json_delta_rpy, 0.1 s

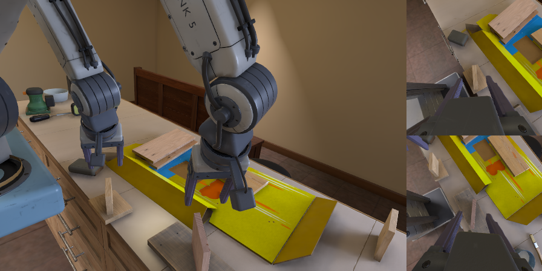R 574 -358 205, 23 34 -91, 83 -56 0, 56. L 516 -63 165, 21 46 -86, 90 -43 0, 56. Camera 290 -596 494, 68 62 -40, 70 -71 8

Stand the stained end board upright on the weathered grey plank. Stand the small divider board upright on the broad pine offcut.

{"done": true}
